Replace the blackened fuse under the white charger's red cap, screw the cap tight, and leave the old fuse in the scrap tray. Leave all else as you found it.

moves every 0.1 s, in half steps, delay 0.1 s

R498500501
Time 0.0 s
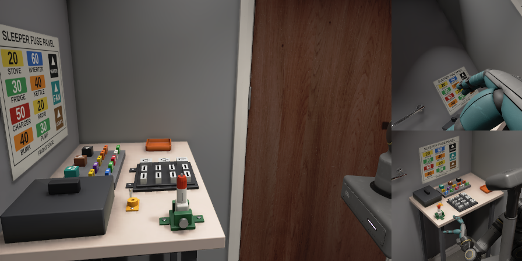C514 R589510343412505452453468582081t513490603i518589604m503590605e640476411

B503502500
B512507500
B524515500
R491500502 B536522501
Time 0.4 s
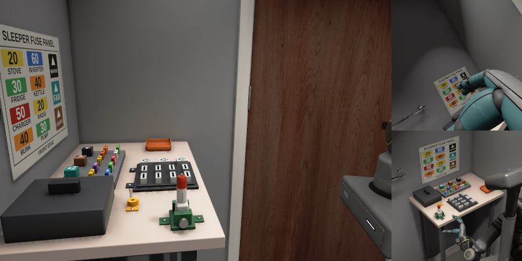C514 R587509342412505452453468582081t513490603i518589604m503590605e639476410

B545528501
B552532501
B555534500
B556535500
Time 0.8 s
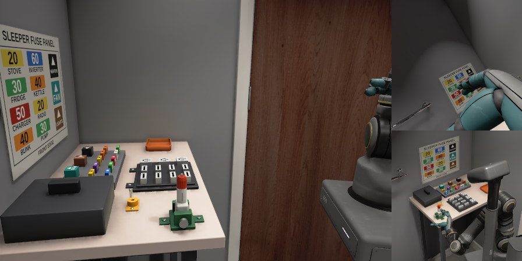C514 R566509333413505452453468582081t513490603i518589604m503590605e620476402

B553533501
B548530501
B540525501
B530518500
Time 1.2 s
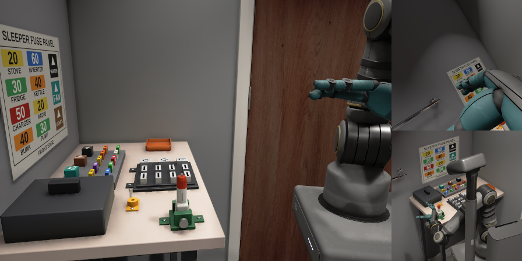C514 R543510323413505452453468582081t513490603i518589604m503590605e597476392

B518511500
hold
hold
hold
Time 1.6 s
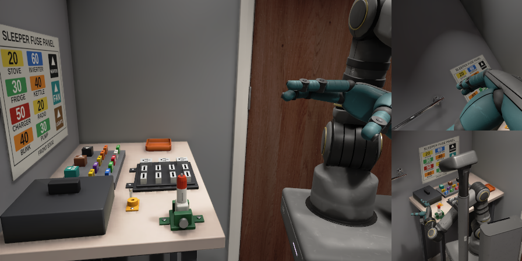C514 R536510320413505452452468582081t513490603i518589604m503590605e587476388

hold
hold
hold
hold
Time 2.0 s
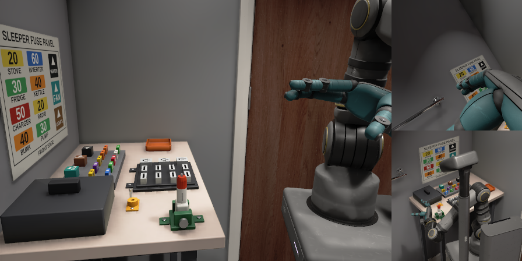C514 R536509320413505452453468582081t513490603i518589604m503590605e587476388

Ri501500500m501500500
Ri502500500
Rm502500500
hold
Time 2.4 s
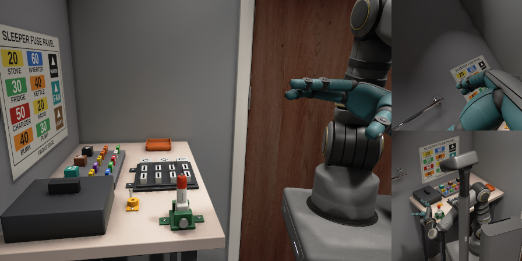C514 R536509320413505452453468582081t513490603i519589604m504590605e587476388

hold
hold
hold
R494502509499502496500t500504501i500493501m500496500
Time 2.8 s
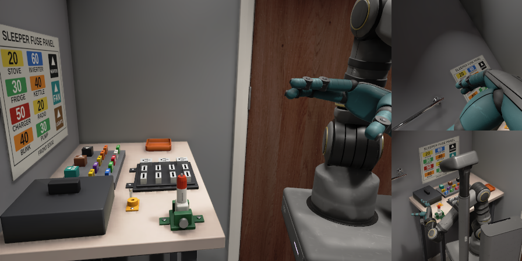C514 R536509320413505452453468582081t513490603i520589604m506590605e587476388

R489508516498506491500t500509501i500487501m500490500
R480514530495510484500t500512501i500486501m500488500
R471522539494514475500t500513500i500489500m500488500
R466526548492518469500t500510500i500496500m500490500
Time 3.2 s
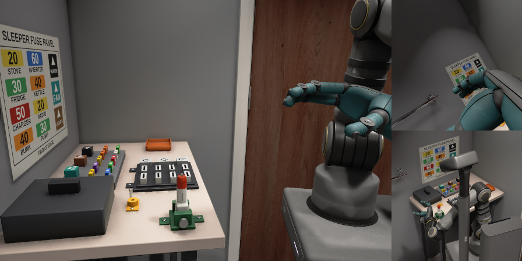C514 R534511323411510455454472584064t513500605i520575606m505579605e588476389

R463528550492520466500t500504500i500497500m500495500
R462530553493522463500t500504500
R461530554493522463500t501514499i500492499m500494499
R461530554493522463500t500504500i500499500m500498500
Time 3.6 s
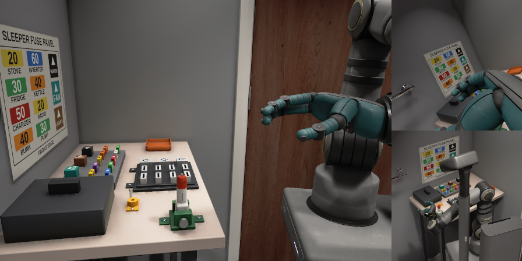C514 R528517332410527465460486591051t513508605i520571606m505572605e589475394

R459528553493520463500t500497500
R461528551493520463500
R461528551491520464500i500502500m500501500
R461530551491522464500
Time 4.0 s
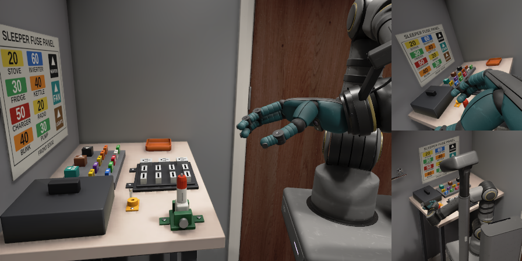C514 R521523341415545474470498595049t513509605i520570606m505570605e590475398

R459530553491522464500
R459530553493522463500
R459528553493520463500
R459530553493520463500
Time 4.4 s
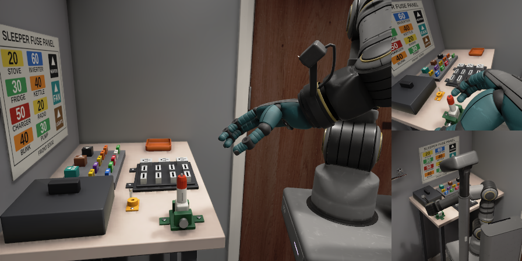C514 R515529351424562482484508598050t513508605i520571606m505570605e590476399

R458530554491520464500
R459530553492520466500
R463526547493518470500
R472520536495514476500
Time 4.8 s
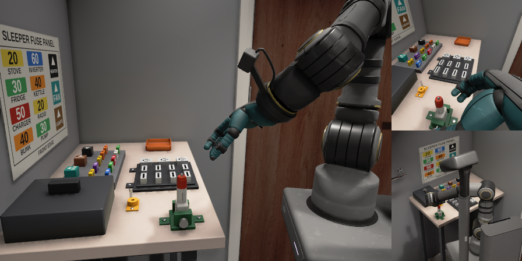C514 R508535360437577488499515599050t513508605i520571606m505570605e588475398

R479514526496510485500
R489508516498506491500
hold
hold
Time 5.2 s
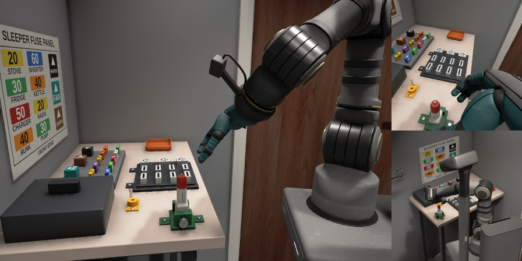C514 R505538364444582490506517598050t513508605i520571606m505570605e586475396

hold
hold
hold
hold
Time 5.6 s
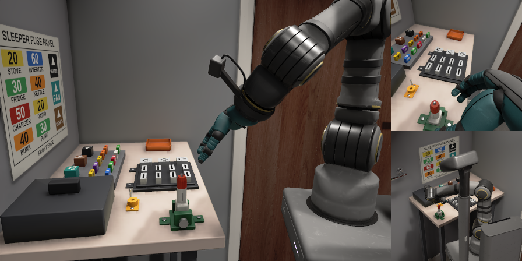C514 R505538364444582490506517598050t513508605i520571606m505570605e586475395

R498498504
hold
hold
hold
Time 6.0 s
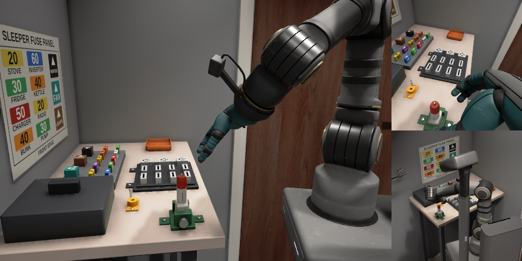C514 R505538364444582490506517598050t513508605i520571606m505570605e586475396

R494504505501500494500
R486510508502500489500
R472520516503500478500
R461528521506500471500
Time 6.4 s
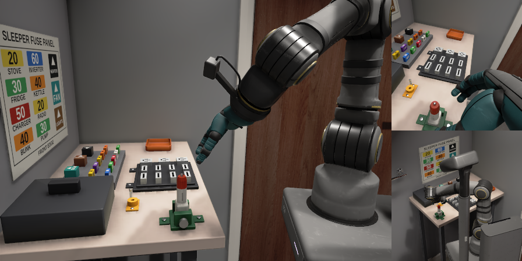C514 R504539365447584490507516599050t513508605i520571606m505570605e585475395

R456534525505502464500
R458534524506502461500
R464534519507502460500
R474532515507500460500t500503500i500498500m500497500
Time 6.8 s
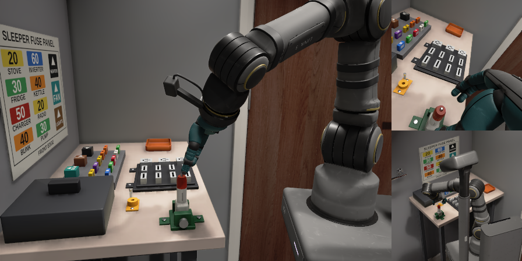C514 R497545369467594494511510599050t513508605i520571606m505570605e577476387

R482530509507500460500t500504500i500499500m500498500
R488526507507500460500t501517498i500492499m500492499
R491522504505502466500t500502500i500497500m500498500
R494516502504504475500t500513498i500493499m500493499
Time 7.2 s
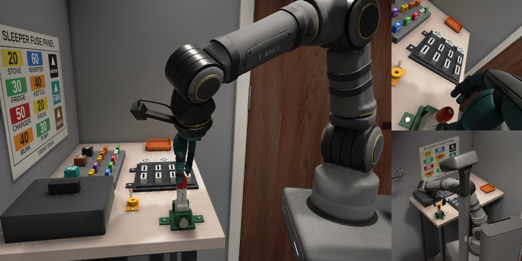C514 R495550370491600499512502599036t513517604i520566605m505565605e566480380

R497510502502524486500t499494500i500501500m500502500
R498504501501546494500e465524473
R498502501500578500500t500492501e448532487
R500504500500602500500e425536526
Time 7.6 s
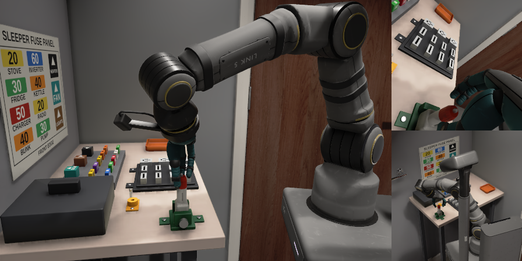C514 R494552371500600500530500595039t513514604i520566605m505566605e559484375

R500504503500616500500e405542573
R499504506500620500500e406544608
R499500506498624501500e419550625
R501498504498628501500
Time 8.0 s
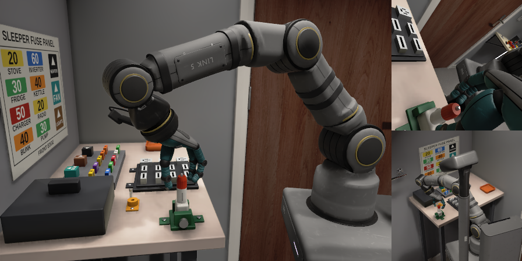C514 R494553370500600501584499555042t513512605i520566605m505567605e545491384

R500498503498632501500
R500498503498634501500
R500498503498634501500
R501498502497634500500
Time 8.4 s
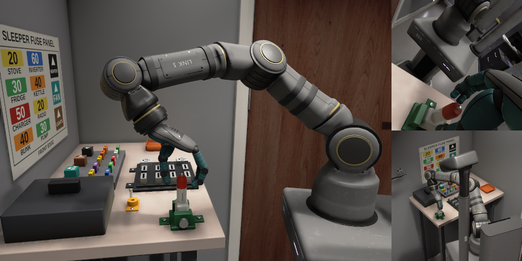C514 R494554371500600501598501478042t513512605i520566605m505567605e537500407

R500500500497634500500
R502502499498634501500e570508610
R502502499500634500500e582508604
R502502499498634501500e588510594
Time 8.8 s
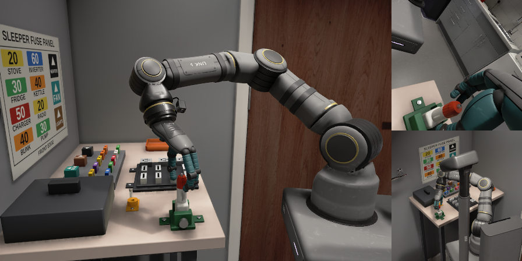C514 R494554371500600501551501414042t513512605i520566605m505567605e544503428

R500502500498634501500e590506578
R500500500500632503500e596484548
R500500497498618501500
R500500497498596501500
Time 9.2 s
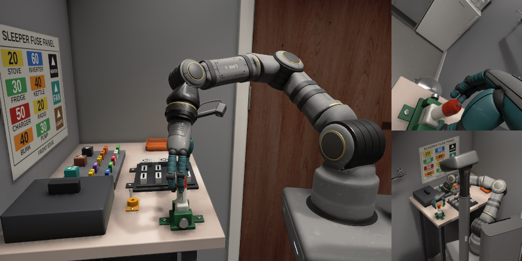C514 R494554371500600501472501404042t513512605i520566605m505567605e560504442

R500502497498564501500
R500502500
hold
hold
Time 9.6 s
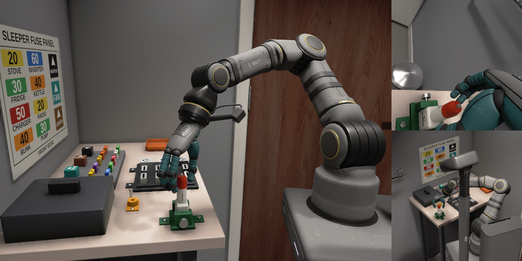C514 R494554371500600501439500420042t513512605i520566605m505567605e571493437

Rt500502500
R502494499t500506500i500495500m500496500
R502492496t500506500
R502492496t500505500i500495500m500496500
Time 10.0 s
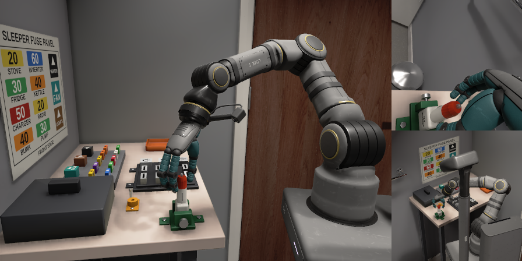C514 R495554371500600500440500420037t513515605i520564605m505565605e571493437

Rt500505500i500496500m500496500
Ri500496500m500496500
Rt500504500i500496500m500496500
Rt500505500i500496501m500496501
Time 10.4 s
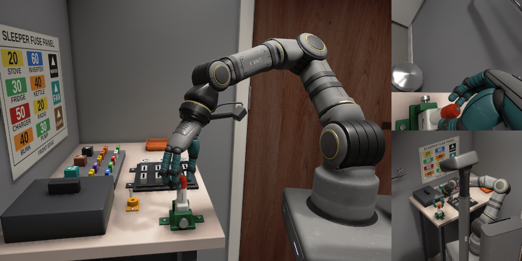C514 R495553370500600500440500420026t513520605i520558605m505560605e571493437

Ri500496500m500496501
Rt500504500i500495500m500495500
Rt500505500i500494500m500494500
Rt499500500i500495500m500494500
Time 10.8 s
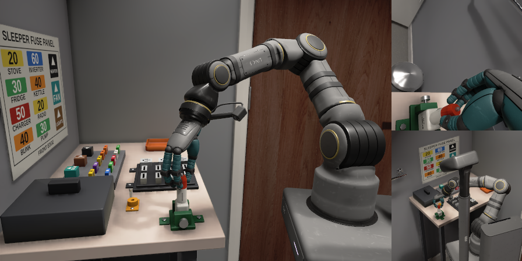C514 R495553370500600500440500420017t513525605i520553606m505554605e571493437

Ri500494500m500495500
Rt500506499i500497499m500498499
R500500503t501513496i499496498m500497497
Rt502519494i499494497m500494497
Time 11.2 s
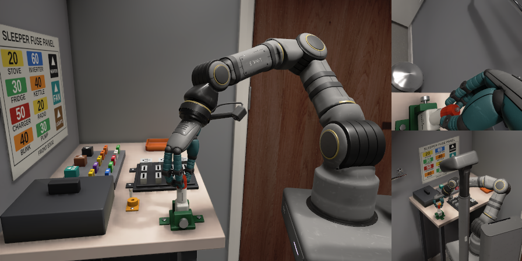C514 R495553370500600500440500420013t513525605i520550606m505551606e571493437

Rt502518494i498492497m499493497
R498498501500490500500m499492497
R498498501500476500500i498491497
R498498501500448500500
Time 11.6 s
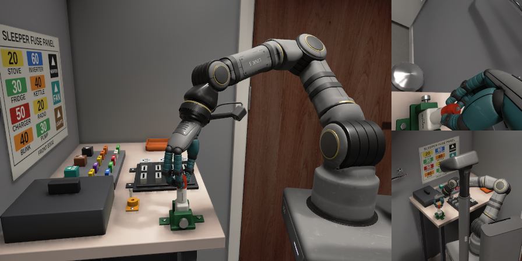C514 R495553370500600500442500419011t513527605i520551605m505551605e571493437

R498498501500422500500
R500498500500396500500e395612533
R500498500500380500500
R500500500502372499500t496516494
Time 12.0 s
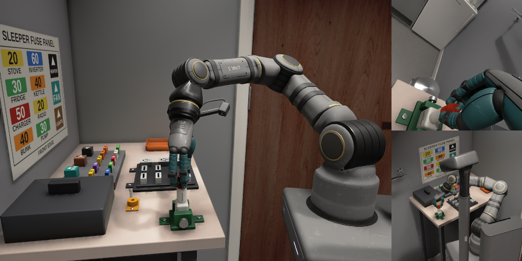C514 R495553370499600500487500401010t518528604i520551606m504550605e560506444

R500500500502368499500e387564439
R500500500502368499500t493515494
R500500500500368500500
R500498500500370500500
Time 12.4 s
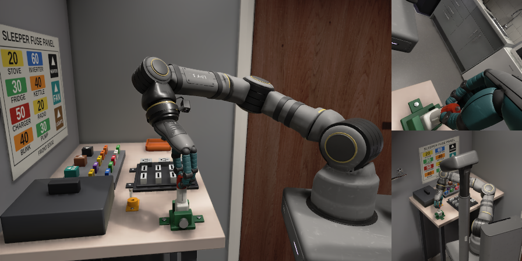C514 R495553370500600500562500422011t515527604i520550605m504551605e540520436

R500500497500372500500e452472399
R500502497502376499500e487410385
R502500496503382500500e519368368
R500498497501382502500e542370362
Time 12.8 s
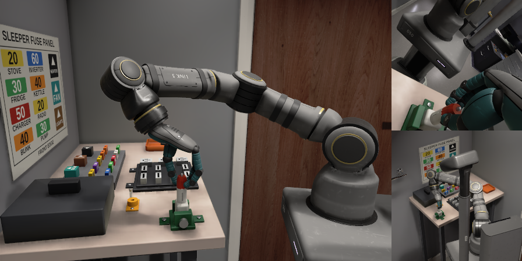C514 R495554370501600500599499488011t514526604i520549605m505550605e531516419

R499496498500378503500e545406387
R500496500498374501500
R502496499498370501500
R502498499500368500500
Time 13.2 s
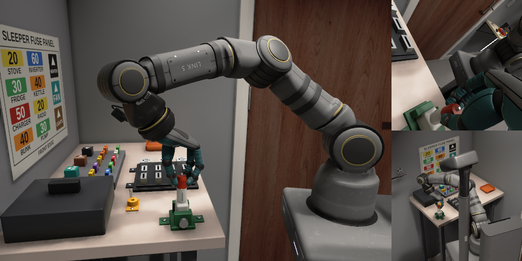C514 R495553370501600500581500558011t514527604i520549605m505550605e537498399

R502498499500368503500
R502498499500368503500
R503498500500368503500
R503498500501366502500
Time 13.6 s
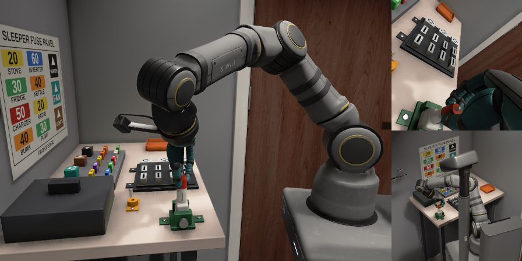C514 R494553370500600500515500599011t513527604i520550605m505551605e544491399

R503496500501368502500
R504498502501374502500
R504500502500386500500e594468540
R502502503502394499500e557498577
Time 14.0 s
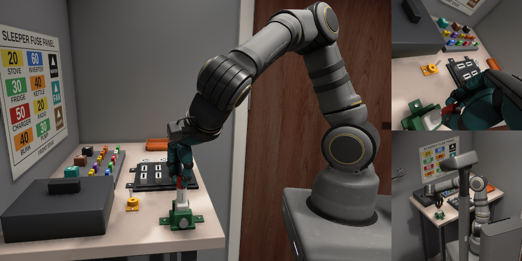C514 R494553370500600500440500580011t513527604i520550605m505552605e561481403

R502500503500390500500
R501498504498380501500
R501498504498372501500
R501498504498372501500t499512496i499493498m500493497
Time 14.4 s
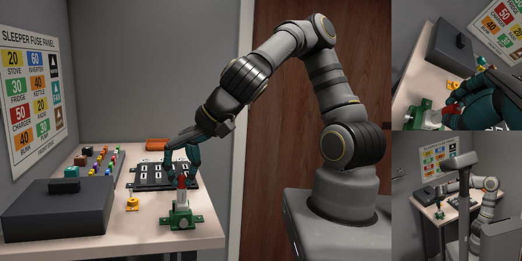C514 R495553370501600501403501524011t512528604i520550605m505552605e569484421

R501498504498388501500t499505499i500498499m500497499e495596614
R498498504498412501500t500499500i500501500m500501500
R500498503498446501500i499501500
Rt500499500i499502500m500502500
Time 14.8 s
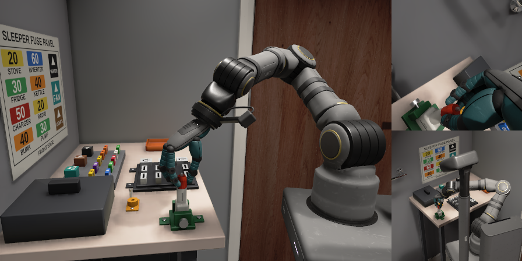C514 R495553370500600501408501461014t513526605i521551606m505553606e567500442

Rt499499500i500502500m500503500
Rt499496500i500506500m500505500
R498500501t499494500i500507500
Rt500497500i500504500
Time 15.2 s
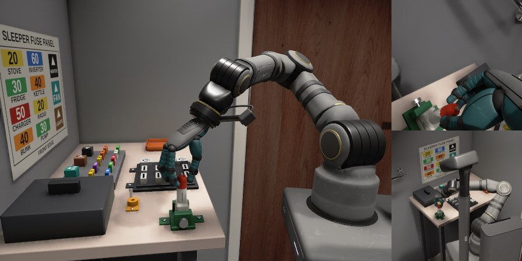C514 R495553370500600500410500455021t513523605i520556606m505557606e567503445

R500500500500504500500m501501500
R500500500500522500500
R500500500500548500500
R500500500500584500500
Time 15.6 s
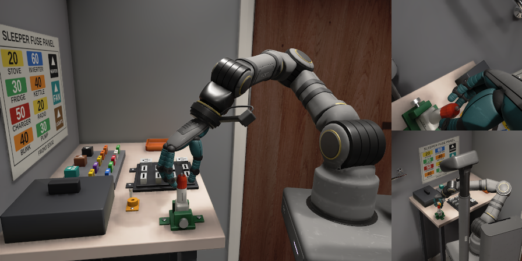C514 R495553370500600500407500462025t513521605i520558606m505558606e567502444

R500500500500612500500
R500500500500630500500e504400355
R498500501500634500500
R498500501501630502500
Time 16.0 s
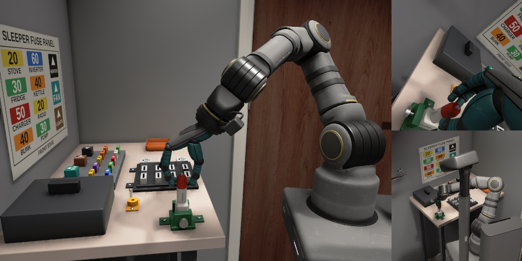C514 R495553370501600500404501528025t513521605i520558606m506558606e569487427

R498494501501622502500e460478383
R498492501500620503500
R498496501501626502500
R500502500503632500500
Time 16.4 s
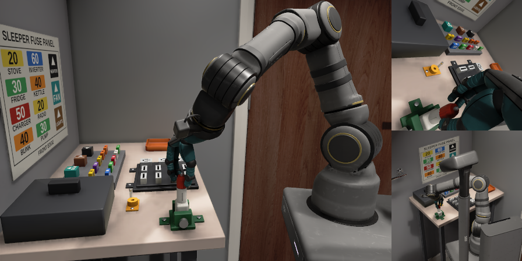C514 R495552370500600499450501586025t513521605i520558606m506558606e563480405

R500504500502634499500
R501504502502634499500
R501502502502634499500
R501500502502636499500
